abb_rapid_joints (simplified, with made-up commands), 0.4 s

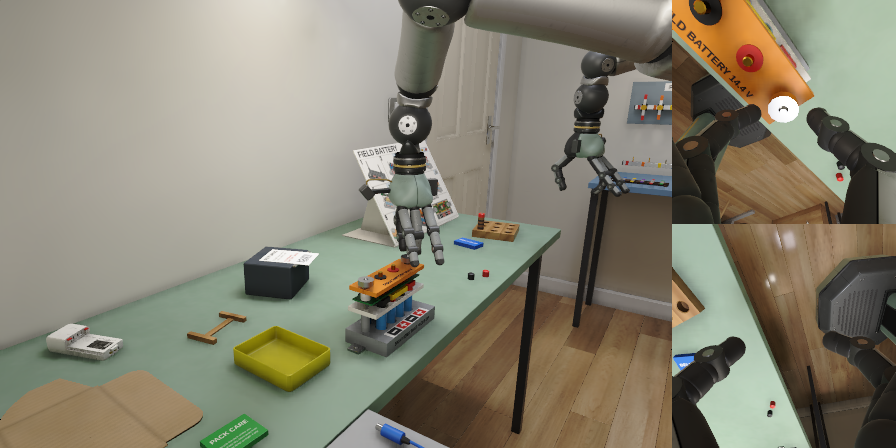R joints 119 59 -125 120 -75 7 -32, 447 -322 177, 0 -1 -100, -100 1 0, 62, tips 0 -41 138, 23 102 129, 0 39 140, -23 101 131. L joints 111 47 -125 106 -68 9 -64, 506 287 138, -2 -1 -100, 86 -51 -1, 38, tips 0 29 145, 23 -101 131, 0 -27 146, -23 -99 132. Torso joints 742. Base. Camera -48 949 428, 73 -63 -27, -66 -75 -1
T_ROB_R: MoveAbsJ [119.1,59.3,-125.0,120.2,-74.7,7.2,-31.7], v10, fine, tool0;
T_ROB_R: g_MoveTo 62.0;
T_ROB_R: Set_thumb [0.0,-40.9,138.4];
T_ROB_R: Set_index [23.0,102.3,129.3];
T_ROB_R: Set_middle [0.0,38.9,140.0];
T_ROB_R: Set_ring [-23.0,101.0,130.7];
T_ROB_L: MoveAbsJ [110.8,47.2,-124.8,106.3,-67.9,9.1,-64.3], v10, fine, tool0;
T_ROB_L: g_MoveTo 37.6;
T_ROB_L: Set_thumb [0.0,28.5,144.9];
T_ROB_L: Set_index [23.0,-101.0,130.6];
T_ROB_L: Set_middle [0.0,-26.8,146.2];
T_ROB_L: Set_ring [-23.0,-99.0,132.1];
Set_torso [742.3];
Set_base [0.0,0.0,0.0];

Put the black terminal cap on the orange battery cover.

T_ROB_R: MoveAbsJ [119.0,59.1,-125.0,120.1,-74.7,7.3,-31.6], v10, fine, tool0;
T_ROB_R: g_MoveTo 62.4;
T_ROB_R: Set_thumb [0.0,-41.2,138.4];
T_ROB_R: Set_index [23.0,102.2,129.3];
T_ROB_R: Set_middle [0.0,39.5,140.4];
T_ROB_R: Set_ring [-23.0,103.3,128.4];
T_ROB_L: MoveAbsJ [108.3,39.6,-120.9,106.3,-68.2,8.9,-56.3], v200, fine, tool0;
T_ROB_L: g_MoveTo 37.8;
T_ROB_L: Set_thumb [0.0,28.8,144.4];
T_ROB_L: Set_index [23.0,-102.4,129.4];
T_ROB_L: Set_middle [0.0,-26.7,146.1];
T_ROB_L: Set_ring [-23.0,-101.9,129.7];
Set_base [0.1,0.1,0.0];
